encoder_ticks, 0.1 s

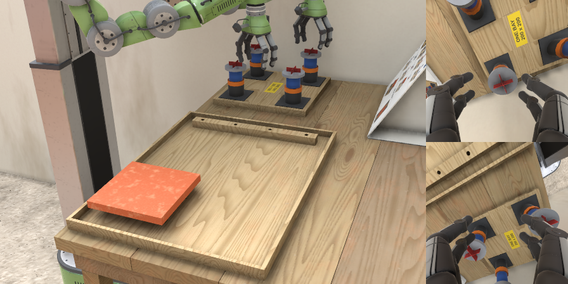R joints -37 21 67 25 121 147 8, 509 112 976, 0 0 -100, -86 50 0, 84, tips 18 -50 147, 18 50 146, -18 50 147, -18 -50 147. L joints 16 43 29 42 118 151 71, 647 348 975, 0 0 -100, -86 51 0, 84, tips 18 50 147, 18 -50 147, -18 -50 147, -18 50 147. Torso joints 689. Base. Camera 932 -1441 1515, -31 83 -46, 94 33 -5
1628,2282,2809,2331,3421,3716,2140,84,18,-50,147,18,50,146,-18,50,147,-18,-50,147,2227,2538,2379,2529,3386,3769,2858,84,18,50,147,18,-50,147,-18,-50,147,-18,50,147,689,0,0,2048

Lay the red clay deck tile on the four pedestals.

1624,2282,2809,2332,3420,3718,2143,85,18,-51,147,18,50,146,-18,51,147,-18,-50,147,2229,2536,2382,2529,3385,3770,2855,85,18,51,147,18,-50,147,-18,-50,147,-18,50,147,689,0,0,2048
